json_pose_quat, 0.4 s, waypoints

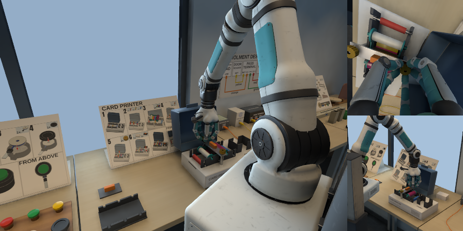R 426 -241 142, 0 0 -100, 64 -77 0, 25, tips 0 -20 146, 19 -6 147, 11 17 147, -12 17 147, -20 -6 147. Base. Camera -18 434 567, 64 -67 -37, -72 -69 1
{"arm": {"position": [0.426, -0.241, 0.142], "rotation": [0.001, 0.941, 0.337, 0.000], "gripper": 0.025, "thumb": [0.000, -0.020, 0.146], "index": [0.019, -0.006, 0.147], "middle": [0.011, 0.017, 0.147], "ring": [-0.012, 0.017, 0.147], "little": [-0.020, -0.006, 0.147]}, "base": [0.000, 0.000, 0.000]}

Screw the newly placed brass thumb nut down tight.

{"arm": {"position": [0.425, -0.241, 0.142], "rotation": [0.000, 0.717, 0.697, 0.000], "gripper": 0.031, "thumb": [0.000, -0.023, 0.146], "index": [0.022, -0.007, 0.147], "middle": [0.014, 0.019, 0.146], "ring": [-0.013, 0.019, 0.146], "little": [-0.023, -0.007, 0.147]}}
